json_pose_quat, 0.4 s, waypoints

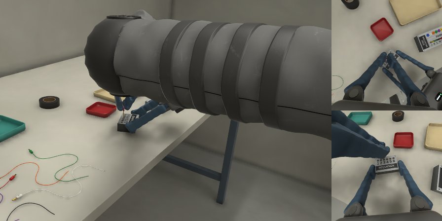R 707 -17 24, 61 47 -64, 61 -79 0, 69. L 732 8 71, 43 -18 -89, -38 -93 0, 3. Camera 100 561 433, 59 -69 -41, -73 -67 8
{"right": {"position": [0.707, -0.017, 0.024], "rotation": [0.137, -0.857, -0.294, -0.401], "gripper": 0.069}, "left": {"position": [0.732, 0.008, 0.071], "rotation": [0.046, 0.953, -0.186, 0.235], "gripper": 0.003}}

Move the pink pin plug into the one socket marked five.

{"right": {"position": [0.707, -0.017, 0.023], "rotation": [0.136, -0.857, -0.293, -0.402], "gripper": 0.059}, "left": {"position": [0.745, -0.009, 0.069], "rotation": [0.045, 0.952, -0.186, 0.239], "gripper": 0.000}}
